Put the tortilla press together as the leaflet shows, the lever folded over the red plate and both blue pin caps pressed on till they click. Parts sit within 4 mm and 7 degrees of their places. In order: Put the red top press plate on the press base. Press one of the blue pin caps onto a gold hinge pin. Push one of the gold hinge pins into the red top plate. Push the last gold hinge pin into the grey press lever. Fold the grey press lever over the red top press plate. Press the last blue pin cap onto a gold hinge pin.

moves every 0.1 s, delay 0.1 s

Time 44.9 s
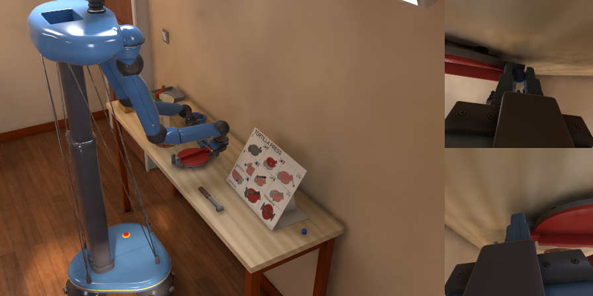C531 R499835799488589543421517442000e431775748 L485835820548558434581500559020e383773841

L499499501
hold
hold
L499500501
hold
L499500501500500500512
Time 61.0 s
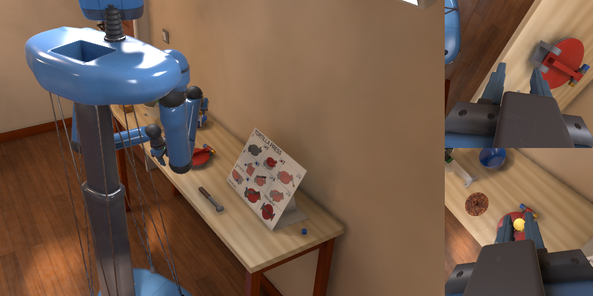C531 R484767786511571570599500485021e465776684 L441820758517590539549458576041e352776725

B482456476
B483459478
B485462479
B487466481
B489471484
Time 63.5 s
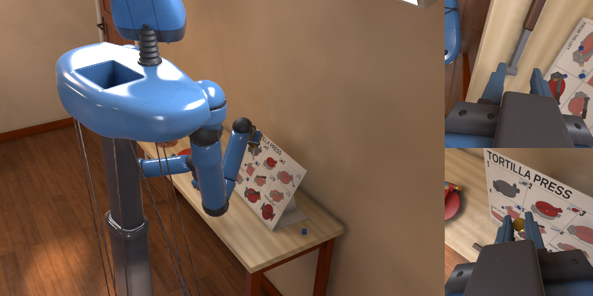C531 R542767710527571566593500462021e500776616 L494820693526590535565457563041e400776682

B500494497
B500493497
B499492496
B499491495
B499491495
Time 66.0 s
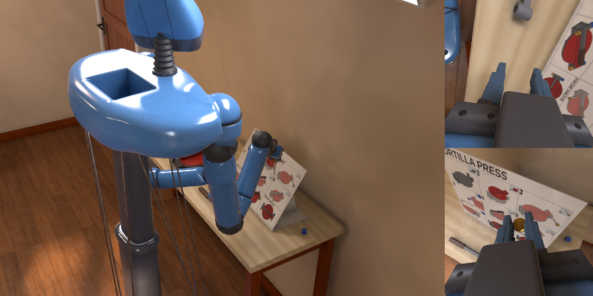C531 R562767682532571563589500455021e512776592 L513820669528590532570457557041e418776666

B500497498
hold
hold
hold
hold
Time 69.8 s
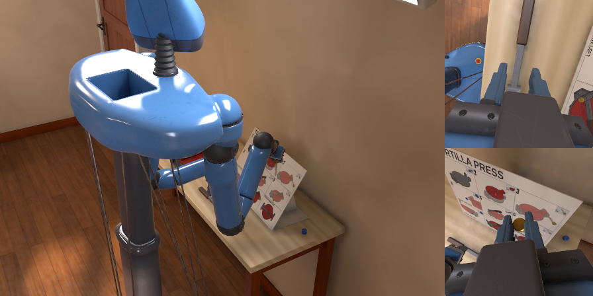C531 R563767681532571563589500454021e513776590 L497825702483593531587500550037e432778658

hold
L500500500
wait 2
L501506499
L501514499
L501521499500501501500
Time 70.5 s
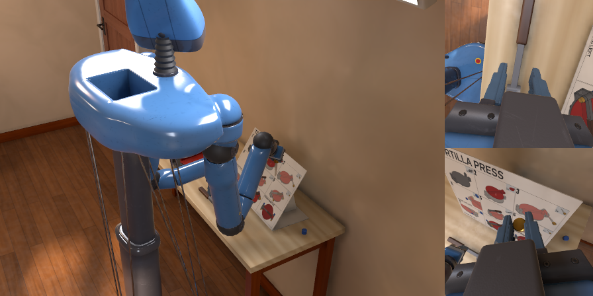C531 R563767681532571563589500454021e513776590 L498826702483593531587500550037e432778658

L501526499
L500524501500501500500
L498519503
L498512504
L499507503
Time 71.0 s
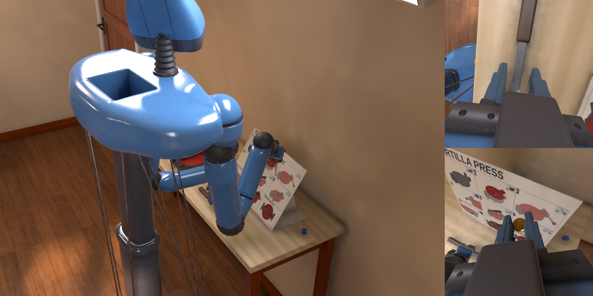C531 R563767681532571563589500454021e513776590 L498838702482593531587501549037e433778658

L499503501
hold
hold
L500500500500500500462
hold
hold
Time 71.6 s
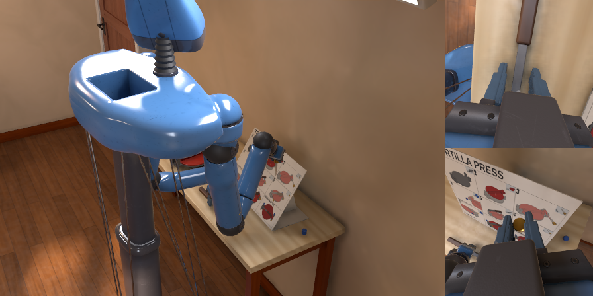C531 R563767681532571563589500454021e513776590 L497840703482593531587501549037e433778658

L500499500
hold
hold
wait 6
L499494500
L499488500
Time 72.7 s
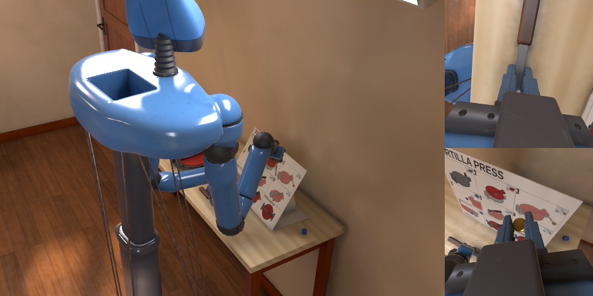C531 R563767681532571563589500454021e513776590 L497840703482593531587501549013e433778658

L499482505500502500500
L497477514500505500500
L494478529500510500500
L491482544499516500500
L489484554499520500500
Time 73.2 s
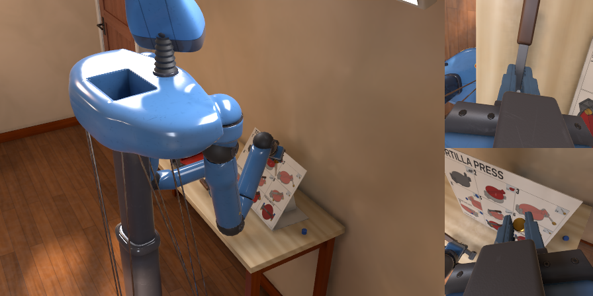C531 R563767681532571563589500455021e513776590 L496831710485594531591500541013e432778657

L486484559500521500500
L484483561500522499500
L483481560501523498500
L481481559502524498500
L479481558502524498500
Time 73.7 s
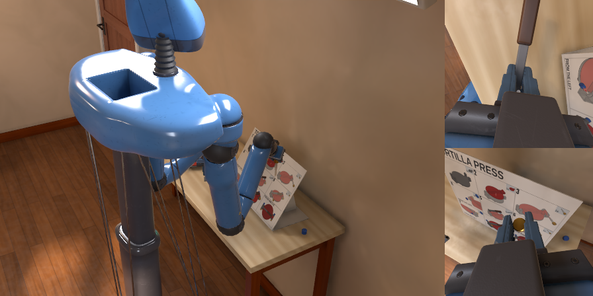C531 R563767681532571563589500455021e513776590 L488822741501595532600498501013e439778660

L477482558502525497500
L476483557502526496500
L474487555502527496500
L473491552503528496500
L473497546503529496500
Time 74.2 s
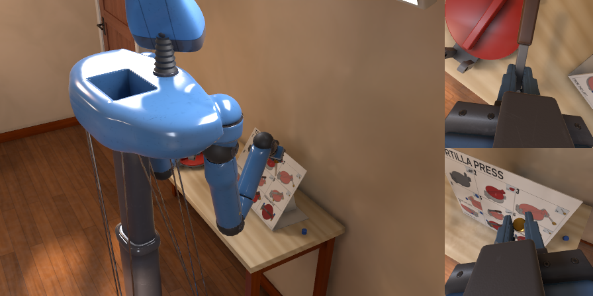C531 R563767681532571563589500455021e513776590 L475814772523593528588492453013e444776680

L475503538503527496500
L481505526502520496500
L488504515501513498500
L495501505501506499500
L499499500
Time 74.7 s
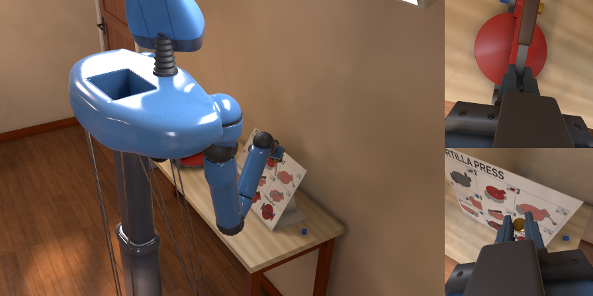C531 R563767681532571563589500455021e513776590 L463815790540590517560489421013e440769700

hold
hold
hold
hold
L500500500
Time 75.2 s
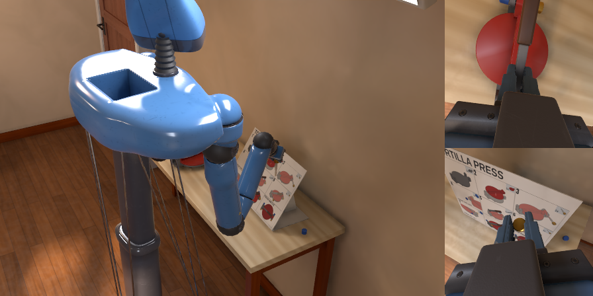C531 R563767681532571563589500454021e513776590 L463815790540590517559489420013e439769701

hold
hold
hold
L498502498
L496506497498501499500
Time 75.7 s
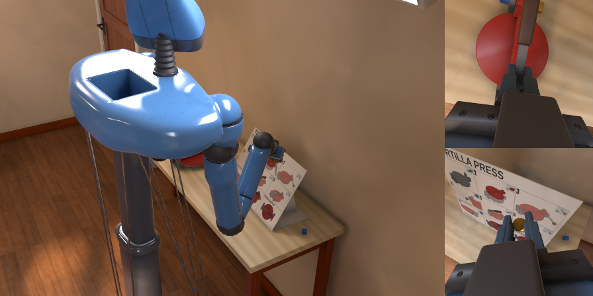C531 R563767681532571563589500454021e513776590 L463816791540590517559489420013e440769701

L496509497495501497500
L498510499493500495500
L498509500
L498508501
L498505502
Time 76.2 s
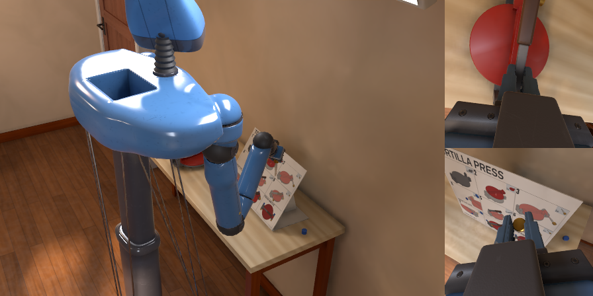C531 R563767681532571563589500454021e513776590 L461821790544589510558480421013e438767704

L498502502502500501500
L499502501504500504500
L500505500506500506500
L500506499507500507500
L500506498507500507500
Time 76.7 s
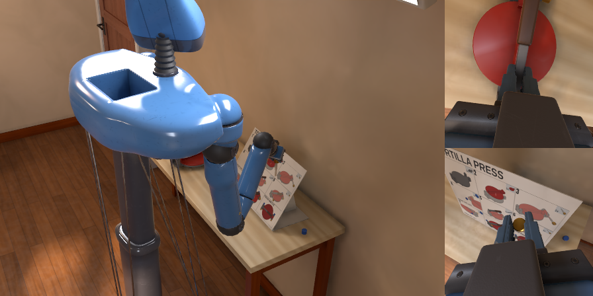C531 R563767680532571563589500454021e513776590 L461824790539591514559487420013e439768702

L501506499506500506500
L500507499504500504500
L500506499502501502500
L500505499
L500502499500500500500
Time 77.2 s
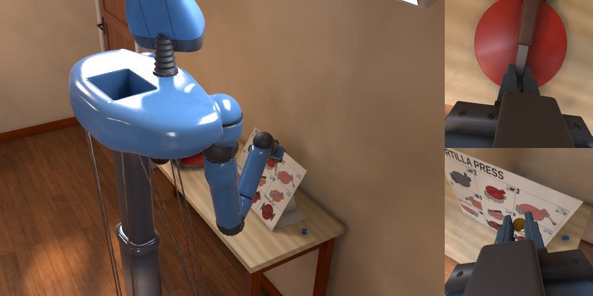C531 R563767681532571563589500454021e513776590 L461828790530593522559500419013e441771697

hold
hold
hold
L497500498
L495500496
L496500497
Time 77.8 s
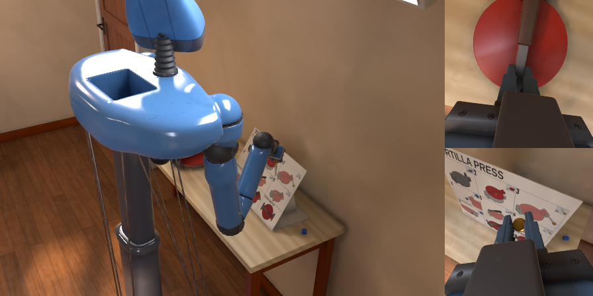C531 R563767681532571563589500454021e513776590 L461828790530593522559500419013e441771697

L498500499500500501500
hold
hold
L500501500499500501519
hold
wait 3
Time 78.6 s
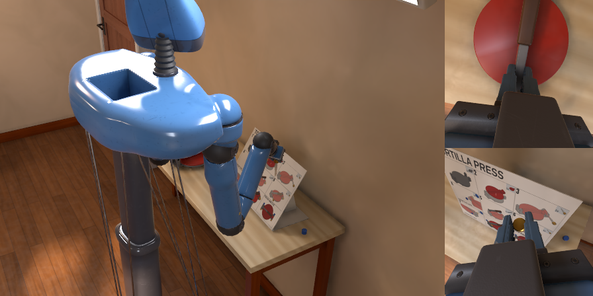C531 R563767681532571563589500454021e513776590 L460828789530593522559500419017e440771696

L500499500
R501499498 L499498499
R506500492500502500500 L498494498
R513502483499505501500 L497487496
R524504470498509501500 L498480492
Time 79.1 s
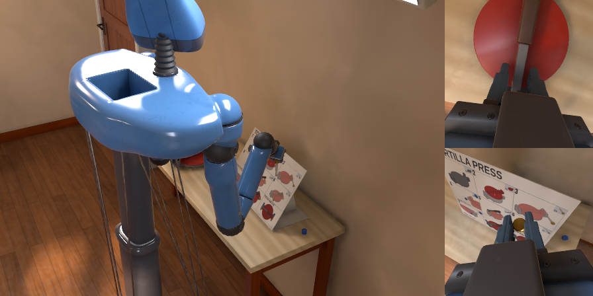C531 R564767679533571563588500453021e513776590 L459828789529593522559500419032e440771696

R534506459498513501500 L503476486500500500510
R541509452497516502500 L518479478
R544511449497517502500 L533486470499501499500
R545512450497518502500 L544492464
R546513451497518503500 L549493461499502499500
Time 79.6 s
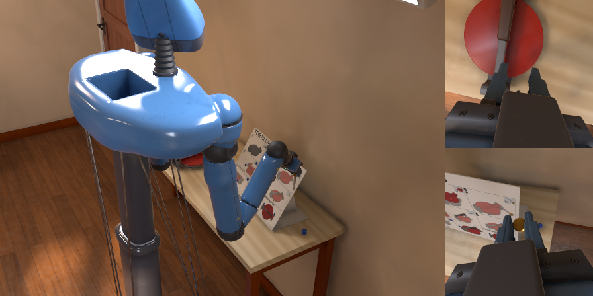C531 R583771658544574550575500434021e513777584 L466817779530593521558500419042e442774688

R546513451497518503500 L549493459499502499500
R545514451497518503500 L547491457499501498500
R544513451498517502500 L546489455499501498500
R544512451498516502500 L545488454
R542511453498515503500 L544487453499501498500
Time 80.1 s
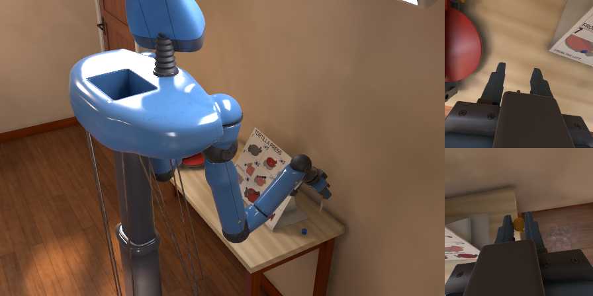C531 R608778631553579531549501413021e518777582 L493813756532593520557498418042e445777673

R538509456498514503500 L542487453
R528506467499510501500 L541486452499501499500
R518503479499506500500 L541485451499501498500
R509501490499503500500 L540485451
L538485450499501498500
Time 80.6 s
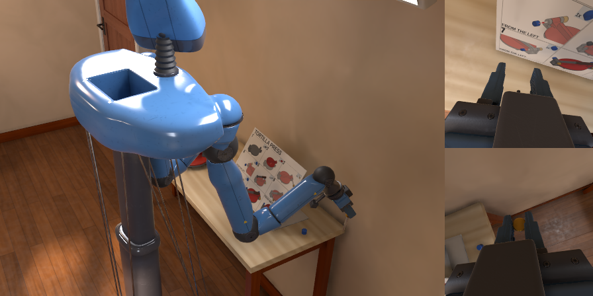C531 R626783611555582517530500405021e527775581 L516805730534592519556497417042e444778665

L538485450
L538485449
L538485448499501498500
L538486448
L538488448500500498500
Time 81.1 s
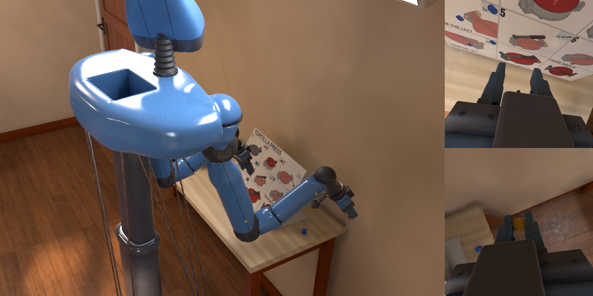C531 R626783610555582516529500404021e527775581 L537797703536591518555495417042e449778665

L538489448500500498500
L538491447500501498500
L538494447501501498500
L538498447501501498500
L538504449501501497500
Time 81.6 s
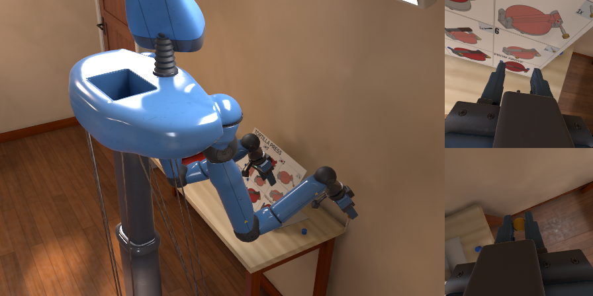C531 R626783610555582516529500404021e528775581 L558792674539590520555495417042e464775661

L538513453502501497500
L538523458503501497500
L535535468504501496500
L531545479504502496500
L524551492504502496500
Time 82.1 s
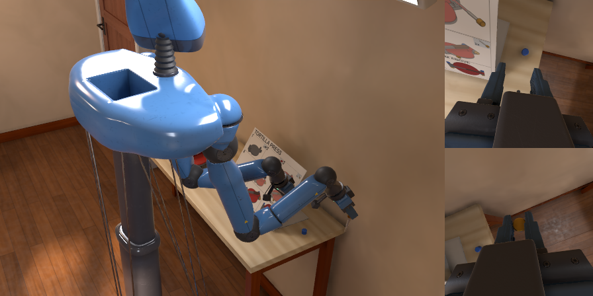C531 R626783610555582516529500404021e528775581 L579802650543587524554497416042e477770652

L518551501504502496500
L512540504503502497500
L506526505502501498500
L502512504
hold
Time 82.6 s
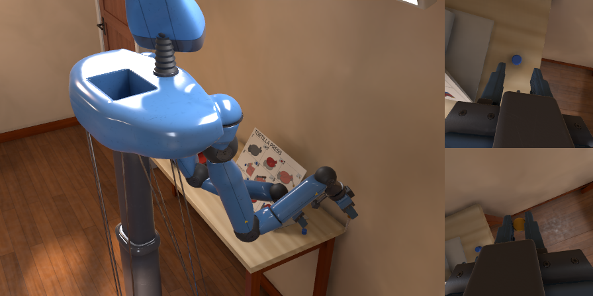C531 R626783610555582516529500404021e528775581 L588825649548583529552500414042e482767650

hold
hold
hold
L503506502
L506513504
L508519506
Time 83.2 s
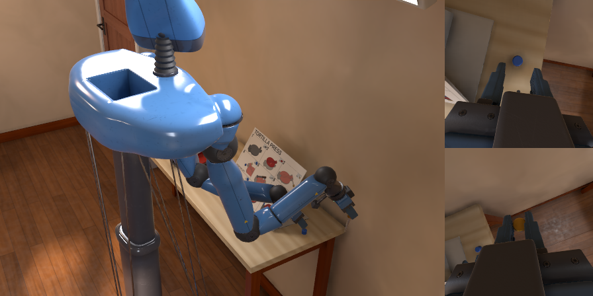C531 R626783610555582516529500404021e528775581 L588827650548583529551500414042e483767651

L510523507501501499500
L511521507
L509517505
L506511504
L503506502
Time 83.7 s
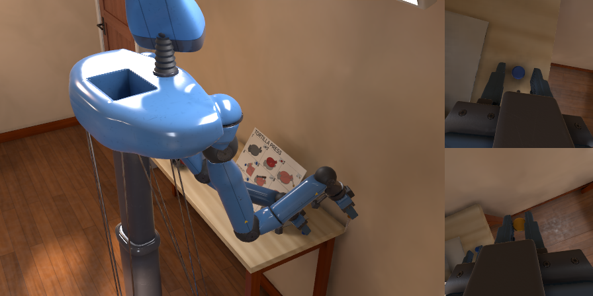C531 R626783610555582516529500404021e528775581 L594838653549582529551500414042e491762650

L501502501
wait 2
L499500500500500500460
L500500500500500500460
L500499500500500500460
L500499500
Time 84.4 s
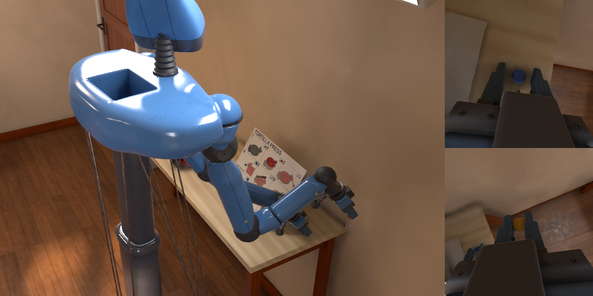C531 R626783610555582516529500404021e528775581 L595839654549582529551500414042e493760650

L499500500500500500463
hold
hold
hold
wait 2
R493499498 L500495500
